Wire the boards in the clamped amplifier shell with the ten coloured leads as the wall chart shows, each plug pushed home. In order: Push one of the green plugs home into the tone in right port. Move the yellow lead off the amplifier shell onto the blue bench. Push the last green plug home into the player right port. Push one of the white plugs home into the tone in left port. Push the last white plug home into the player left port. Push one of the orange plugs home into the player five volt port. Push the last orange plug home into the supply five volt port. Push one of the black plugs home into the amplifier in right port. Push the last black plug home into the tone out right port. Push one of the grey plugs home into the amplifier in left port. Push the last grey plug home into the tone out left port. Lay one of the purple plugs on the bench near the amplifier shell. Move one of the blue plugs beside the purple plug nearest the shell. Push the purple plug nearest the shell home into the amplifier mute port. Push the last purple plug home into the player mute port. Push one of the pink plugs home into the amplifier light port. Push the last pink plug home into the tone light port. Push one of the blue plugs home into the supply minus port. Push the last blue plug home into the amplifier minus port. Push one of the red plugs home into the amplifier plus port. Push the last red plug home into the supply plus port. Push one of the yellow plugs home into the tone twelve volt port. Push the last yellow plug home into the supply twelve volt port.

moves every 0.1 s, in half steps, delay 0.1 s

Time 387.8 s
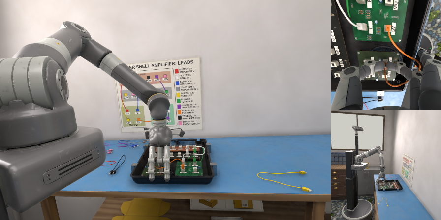C511 R488594433499600497487497401001t500486658i530595676m500510660r470595676e415459430

R501518498
R501516498m500473481r500499501
hold
R500514500
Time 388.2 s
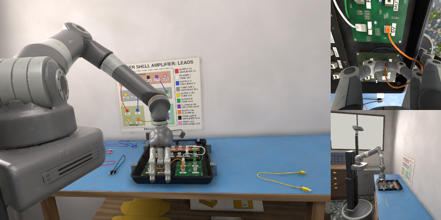C511 R488595433499600497488497401001t500486658i530595676m500511660r470595676e416460431

Re496514505
hold
hold
R500504500500500500500t500513492m500479487
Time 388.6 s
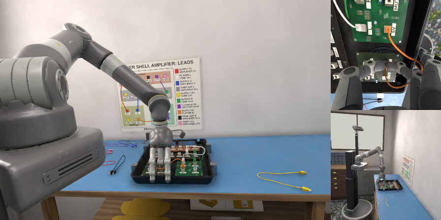C511 R488595433499600497487497401002t500486658i530595676m500511660r470594677e415460431

R500498500t500505497m500492496
R500496500t500499500m500501500
Rt500498500m500502500
R500494500t500496500m500504500
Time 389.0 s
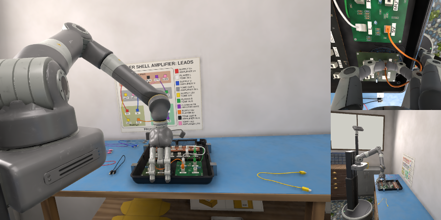C511 R488595433499600497487497401001t500486658i530595676m500511661r470594677e415460430

R502490501t500495500m500505500
R504478499502500501500i500514492m500505500r500515492
R507466498504500499500i500520488r500520488
R508450496509502499500t500499500i500521487r500521487
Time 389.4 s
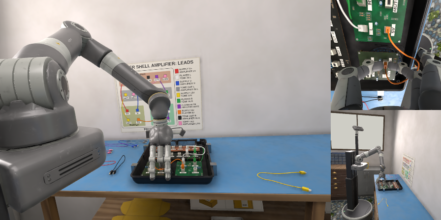C511 R489592433499600498488498401010t500482658i530597675m500515661r470597676e415458429

R505438498511508498500i500515489r500516489e491450471
R492434504513516498500i500511491r500511492e477446464
R476438508514526496500i500508494r500508494
R457446513508540496500
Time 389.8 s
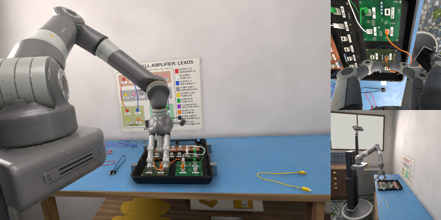C511 R489579433501600506481506402013t500481658i530619661m500517661r470620661e413447423

R443456516503550499500i500502498
R438472519498554499500r500501499
R438486521494554500500
R435496522492554499500i500505496e429520479
